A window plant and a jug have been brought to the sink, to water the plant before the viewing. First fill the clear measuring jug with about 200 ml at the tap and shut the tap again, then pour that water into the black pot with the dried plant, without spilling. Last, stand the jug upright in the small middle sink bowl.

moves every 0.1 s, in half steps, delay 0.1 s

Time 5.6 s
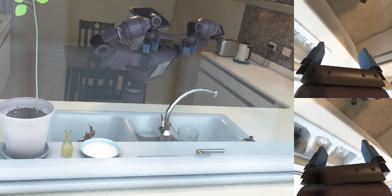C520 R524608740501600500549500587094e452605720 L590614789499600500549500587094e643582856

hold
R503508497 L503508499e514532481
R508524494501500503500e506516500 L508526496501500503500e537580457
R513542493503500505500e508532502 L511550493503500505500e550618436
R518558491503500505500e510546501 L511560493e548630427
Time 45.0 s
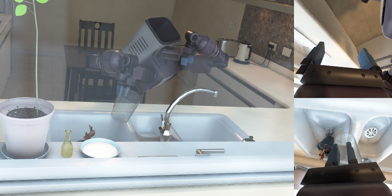C520 R499654661492598481588516544022e445636728 L590632789499600500549500587094e656626828

R607516540486516477500
R607518538486516479500
R604522535486516479500
R588532528489512482500e517522472
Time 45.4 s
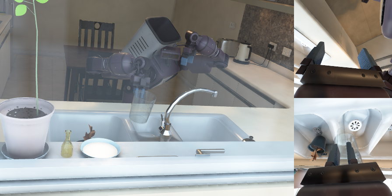C520 R518657668502596472594507533022e446639725 L590631789499600500549500587094e656626828

R564546516492508487500
R539566504494506492500
R520580496
R508586496
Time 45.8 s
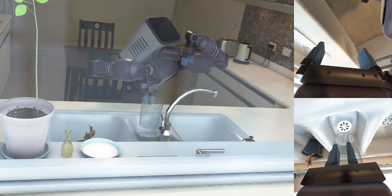C520 R530671670508594467596501527022e449643720 L590631789499600500549500587094e656626828

R501584498
R499572502
R499558502
R500540500
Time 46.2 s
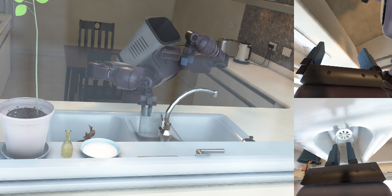C520 R531687670508594467596501527022e448645721 L590631789499600500549500587094e656626828

R500524500
R500512500
R500506500
R500504500
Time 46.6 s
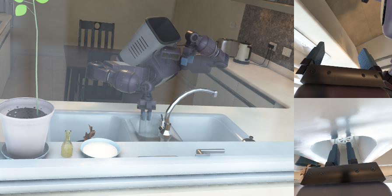C520 R531690670509594467596501527022e448646720 L590631789499600500549500587094e656626828

R500502500500500500500
hold
hold
R500502500
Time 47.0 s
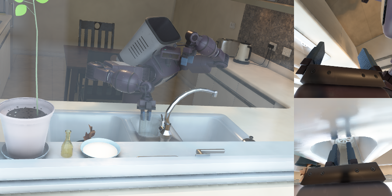C520 R531691670509594466596500527022e448646721 L590631789499600500549500587094e656626828

hold
hold
hold
R500500500500500500500
